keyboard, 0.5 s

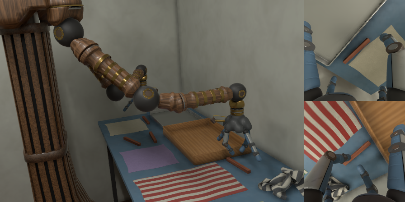R 350 636 1346, 0 100 0, 91 0 42, 34, tips 0 -28 178, 140 0 163, 0 25 178, -141 0 162. L -102 636 2137, 0 100 0, 24 0 -97, 195, tips 0 110 179, 146 0 158, 0 -110 179, -146 0 158. Base. Camera 725, -2 26 97, 100 8 0

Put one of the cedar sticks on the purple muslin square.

R> d2 f2 w1 e1 z6 ring 1 0 1 L> a1 f1 w3
